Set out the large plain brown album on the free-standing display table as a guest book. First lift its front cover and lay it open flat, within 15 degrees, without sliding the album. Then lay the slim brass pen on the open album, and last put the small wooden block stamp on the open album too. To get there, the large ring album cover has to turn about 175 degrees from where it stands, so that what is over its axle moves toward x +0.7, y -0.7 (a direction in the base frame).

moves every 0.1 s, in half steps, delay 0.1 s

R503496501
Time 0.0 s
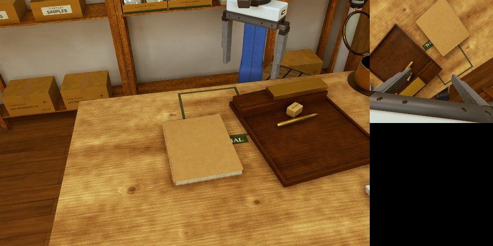C541 R540606426500600500419500559128

R494500492498496501500
R480508479495490503493
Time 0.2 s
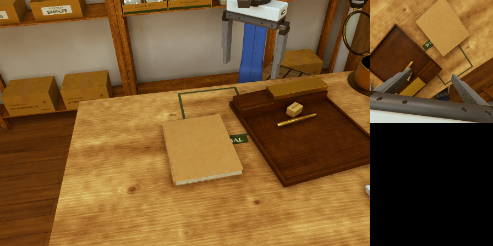C541 R540606426500600500419500558128

R472514467488482504500
R472512467483474506495
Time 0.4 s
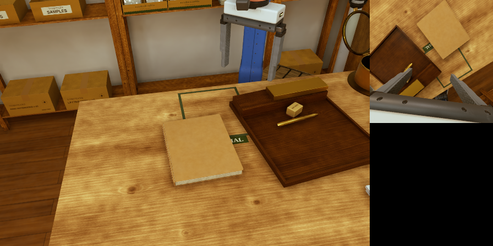C541 R538607423499600498416501555121

R476510470479468508500
R479510472478468509495
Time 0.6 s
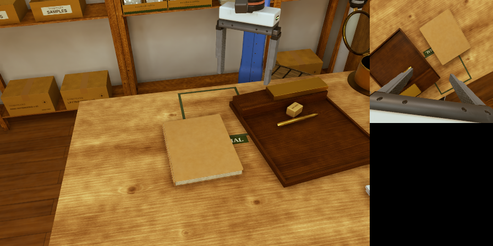C541 R535609420498600491411502546116

R479510472478468509500
R480510474478468509496
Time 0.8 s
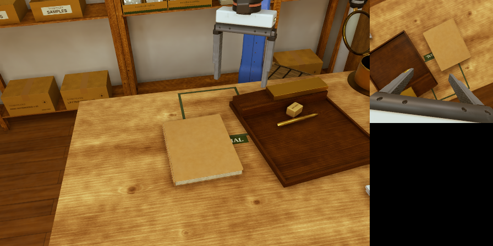C541 R533610417497599484407503536111

R480510474478466509500
R482510473479466508495
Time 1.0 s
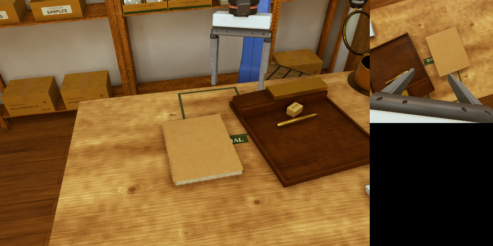C541 R531612414497597476403503525107

R482512473479468508500
R485512474479468508495
